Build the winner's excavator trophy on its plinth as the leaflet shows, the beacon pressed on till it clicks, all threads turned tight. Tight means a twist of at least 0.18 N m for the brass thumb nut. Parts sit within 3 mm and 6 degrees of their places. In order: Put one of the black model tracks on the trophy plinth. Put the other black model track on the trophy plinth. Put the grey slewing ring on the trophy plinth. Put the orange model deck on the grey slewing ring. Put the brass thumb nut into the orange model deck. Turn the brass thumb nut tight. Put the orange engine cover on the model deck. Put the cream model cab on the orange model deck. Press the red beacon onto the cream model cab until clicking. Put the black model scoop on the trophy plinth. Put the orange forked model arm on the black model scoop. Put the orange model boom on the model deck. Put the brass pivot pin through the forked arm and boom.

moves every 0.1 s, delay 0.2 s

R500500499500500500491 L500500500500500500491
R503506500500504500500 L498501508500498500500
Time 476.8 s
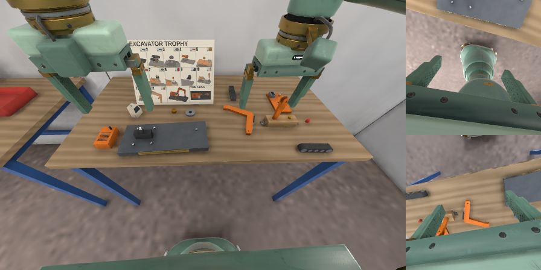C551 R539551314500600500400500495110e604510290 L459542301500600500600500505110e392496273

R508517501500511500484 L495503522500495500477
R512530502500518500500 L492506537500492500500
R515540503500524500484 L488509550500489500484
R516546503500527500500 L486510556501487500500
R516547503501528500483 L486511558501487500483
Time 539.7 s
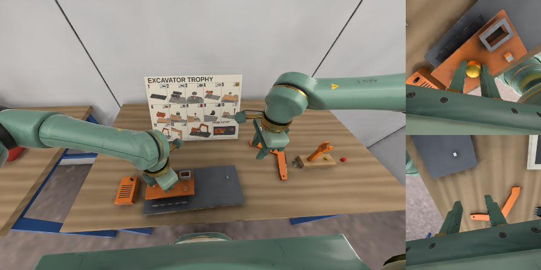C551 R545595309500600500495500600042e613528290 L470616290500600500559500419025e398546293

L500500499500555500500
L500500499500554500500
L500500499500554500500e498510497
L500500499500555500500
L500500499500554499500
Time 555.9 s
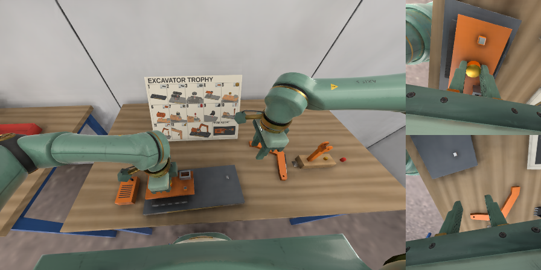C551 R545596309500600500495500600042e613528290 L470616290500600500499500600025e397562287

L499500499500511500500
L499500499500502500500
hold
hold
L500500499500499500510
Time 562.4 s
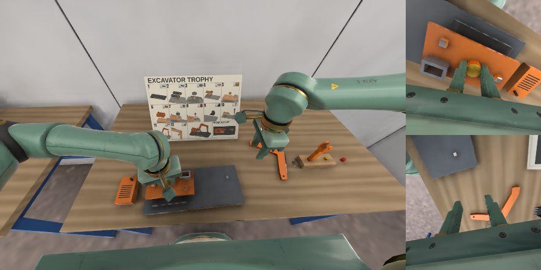C551 R545595309500600500495500600042e613528290 L470616290500600500402500482025e397554290

L500500499500554499500e498511495
L499500499500555499500
L499500499500555499500
L499500499500555500500
L499500499500555500500
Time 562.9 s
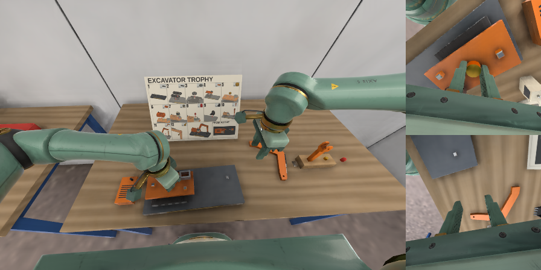C551 R545595309500600500495500600042e613528290 L470616290501600499433501574025e397559288

L500500500500556500500
L500500499500556499500e500512495
L500500500500552499500
L500500499500532500500
L500500499500513500500
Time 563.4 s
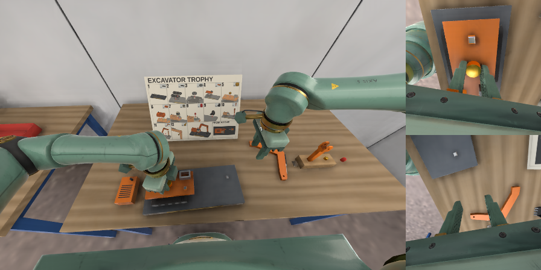C551 R545595309500600500495500600042e613528290 L470616290501600500527500596026e397563287

hold
hold
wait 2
L500500499500501500510
hold
hold
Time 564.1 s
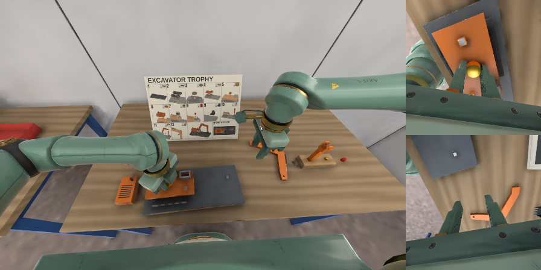C551 R545595309500600500495500600042e613528290 L470616289501600500545500589025e397564286

hold
hold
hold
R507501509500508500500 L500485500
R514502519500516500500 L499472500500498500500
R523504525500523500500 L498470500500489501500
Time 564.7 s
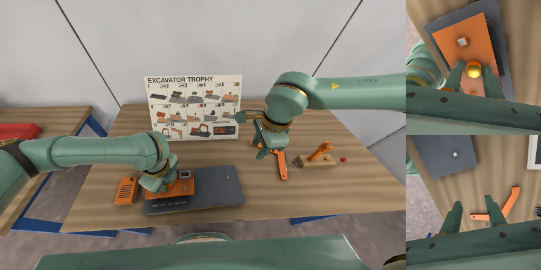C551 R546595309500600500496500600042e613528290 L470616289501600499546500589035e397564286

R530505527500528500500 L494475500499479501500
R535506527500531500500 L487485501499473500500
R537508524500531500500 L480495501500471500500
R539509522501531500500 L476502501500471500500
R541509520501531500500 L476505501500471500506
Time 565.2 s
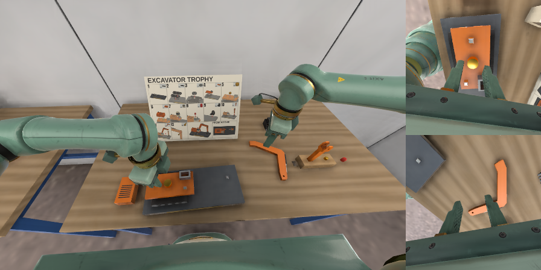C551 R561598323500600499544501590042e618531285 L465603290500600499515501599035e394552288

R541509517501531499500 L477506501500471500500
R542509515500532499500 L476506501500470500514
R543509513500531500500 L476507501500470500500
R543509511501530500500 L477507501500471501511
R543510509501530499500 L477507501500472501500
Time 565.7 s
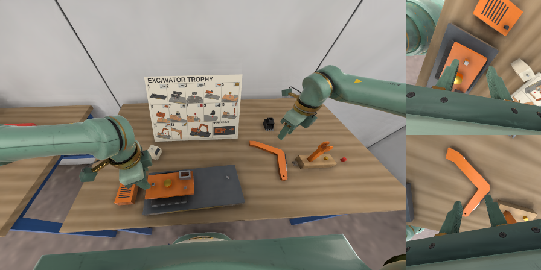C551 R583603333500600499587501549042e624535277 L452606291501600500459501591051e382550278

R544510507500531499500 L477506501500471500510
R544510505500531500500 L476506502500471500500
R544510504500531500500 L477506502500471500511
R544509502500531499500 L477506501500471500500
R544509500500531499500 L477507501500471500500
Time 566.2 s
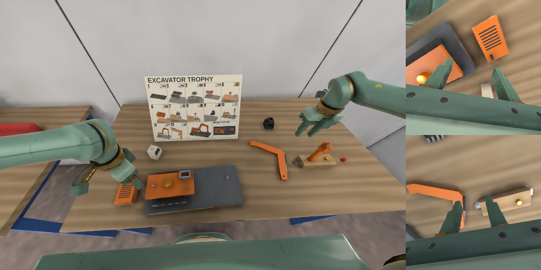C551 R607609337499600499600501493042e628538271 L440610292501600500417501556083e373548266

R544509498501531499500 L478508501500471501500
R544510496501531499500e503501494 L480510501500472501500
R544510493500531500500 L486512501500477500500
R544509491500531500500 L493512500500482500500
R543510488500531499500 L498507500500490500500
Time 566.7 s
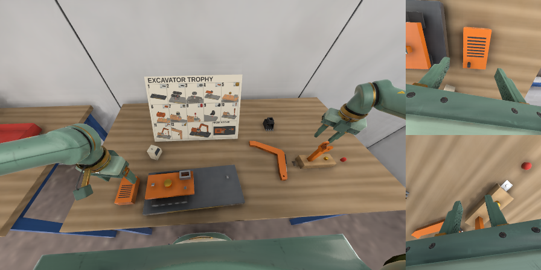C551 R632615336500600499579500438042e630540268 L428615293500600500400500506083e367547256

R542510486500530499500
R540511483500530499500
R537512480500530500500
R527514482500525500500
R517515487500519499500
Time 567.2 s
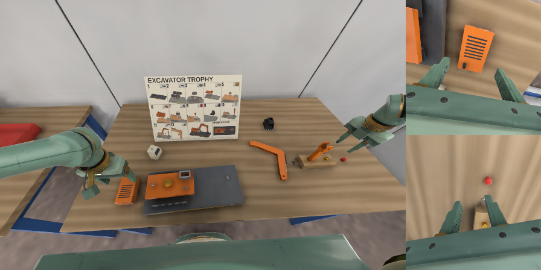C551 R654621328500600499531499405042e631543265 L427618293501600500400501493083e367548255

R507510493500510499500
hold
hold
hold
hold
hold
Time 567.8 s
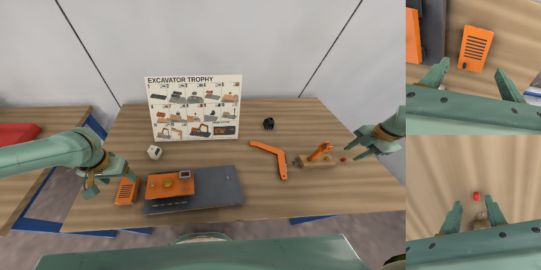C551 R661626324500600499508499400042e631545264 L427618293501600500400501493083e367548255

hold
R499500500
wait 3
L500510499
L500522500
L501530500
L502532500
L501526500
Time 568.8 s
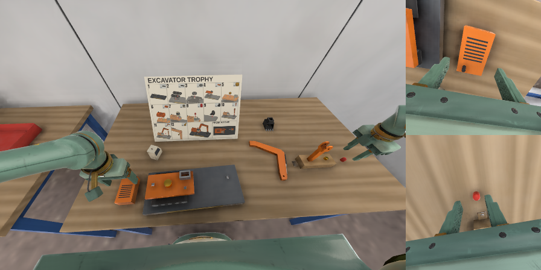C551 R661626324500600499508499400042e631545264 L427623293500600499400500493083e367550255

L500518500
L500509500
hold
hold
L500499499501500500460
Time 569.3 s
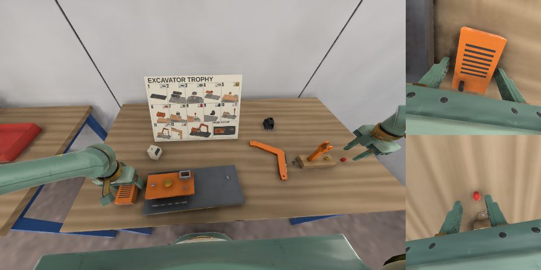C551 R661626324500600499508499400042e631545264 L428635293500600500400500493083e370556257

L500499499501500501460
L500500500500500501460
L500500500500500500490
L500500500500500500490
L499500500500500500490
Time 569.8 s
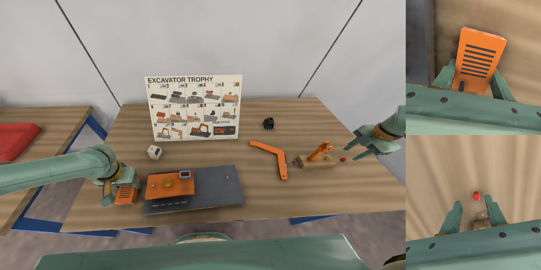C551 R661626324500600499508499400042e631545264 L428635293500600500400500494058e370556257

hold
hold
hold
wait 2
L500486500
L501471499
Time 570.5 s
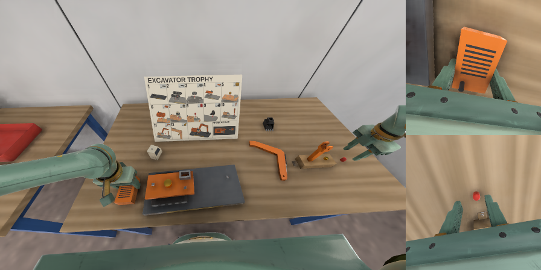C551 R661626324500600499508499400042e631545264 L428635293500600500400500494058e369556256

L505457498
L509450498499499500500
L514456498499491500500
L516468497499483500500
L517478498500477500500
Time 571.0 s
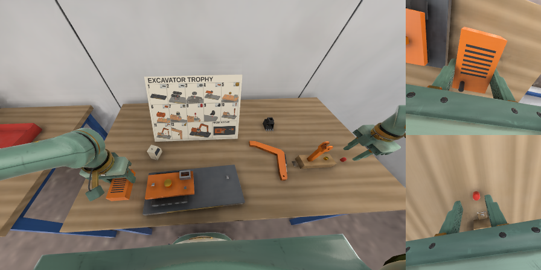C551 R661626324500600499508499400042e631545264 L431615293500600501400500491058e368549257

L517484498500473500500
L518487497500471500500
L519490497500471499500
L520493497499471499500
L521494497499471500500
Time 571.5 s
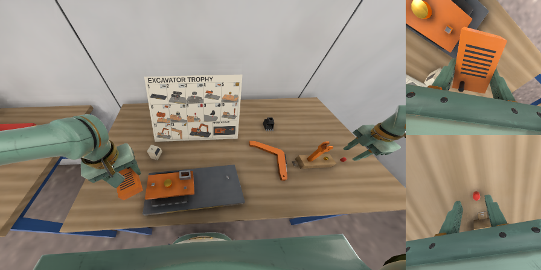C551 R661626324500600499508499400042e631545264 L440605291500600501416500446058e371545265

L521495497500471500500
L521497497500471500500
L520498497500471500500
L520500497500471499500
L520504497500472499500
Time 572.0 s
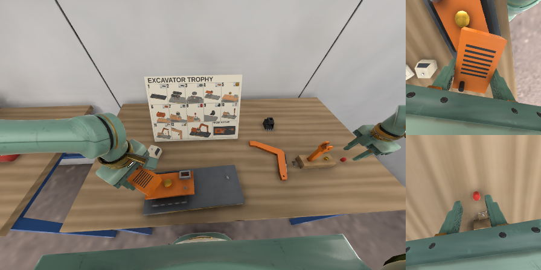C551 R661626324500600499508499400042e631545264 L451603290499600500457500410058e379542277

L518506498500473500500
L512508498500477500500
L506509499500482499500
L501506499500490499500
hold
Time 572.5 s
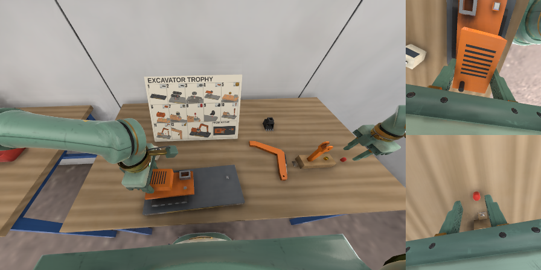C551 R660626324500600499508499400042e631545264 L460606289499600500504500400058e388541286

hold
L500499499
L500500499
L499506500
L499512500500500501500
L500512499
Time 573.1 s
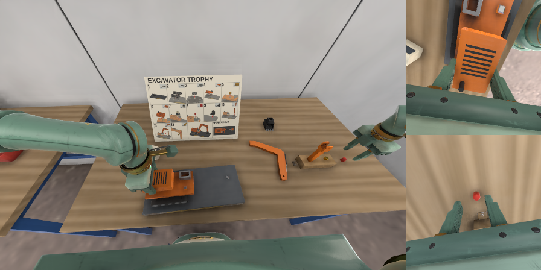C551 R661626324500600499508499400042e631545264 L460608289500600500510500400058e388542286

L500509499
hold
L500501499
hold
hold
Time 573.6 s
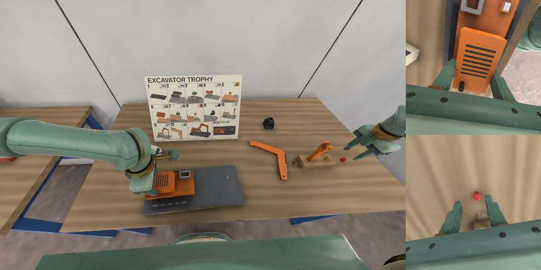C551 R661626324500600499508499400042e631545264 L460613288499600500510501400058e389546286

L500504500
L500508500500500500510
hold
hold
L500500499
hold
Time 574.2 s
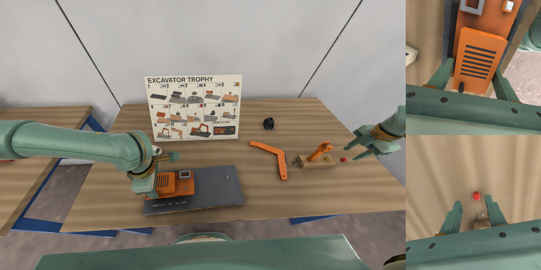C551 R661626324500600499508499400042e631545264 L460615289499600500510500400068e389548286

hold
L499500500
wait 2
L500484499
L500469500500498500500
L500462502500490500500
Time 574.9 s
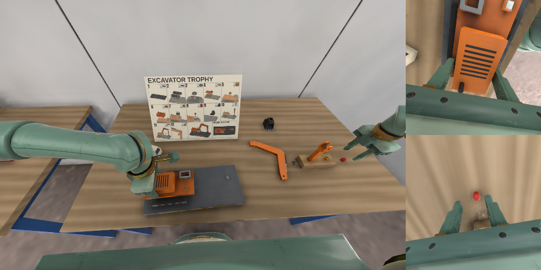C551 R661626324500600499508499400042e631545264 L460615288499600500510500400068e389548285

L498465506500481500500
L494478516500474500500
L491493525500470499500
L490503528500469499500
L490507528500469500497
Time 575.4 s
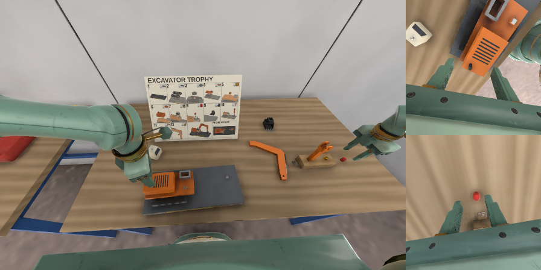C551 R660626324500600499508499400042e631545264 L458599294499600501540501408068e387534286

L490508528500468500500
L490508528500469499500
L489508529500469499500
L489508530500470500491
L487510537501479500500
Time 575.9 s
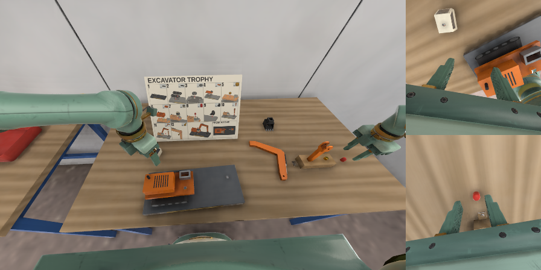C551 R660626324500600499508499400042e631545264 L453603309500600499585500447068e386534284

L484513544501489500500
L486518538501496500500
L491520525
L495513512
hold
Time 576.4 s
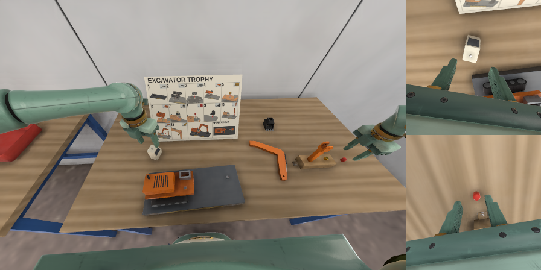C551 R661626324500600499508499400042e631545264 L446611329500600499596500472059e389538286

hold
hold
L501509500
L501520500
L500527499
